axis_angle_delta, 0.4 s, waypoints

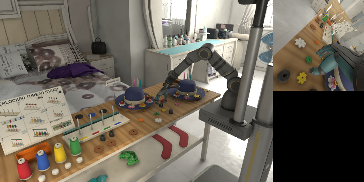R 475 220 90, 0 -1 -100, 22 98 -1, 50, tips 13 8 104, 20 71 105, 5 71 105. Base. Camera -484 1195 784, 72 -56 -40, -62 -78 -2

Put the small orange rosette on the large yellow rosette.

position: 1.5 16.4 -1.0; rotation: 0.10 0.00 0.99 5.3; gripper: 5.0; thumb: 0.0 0.0 0.0; index: 0.0 0.0 0.0; middle: 0.0 0.0 0.0
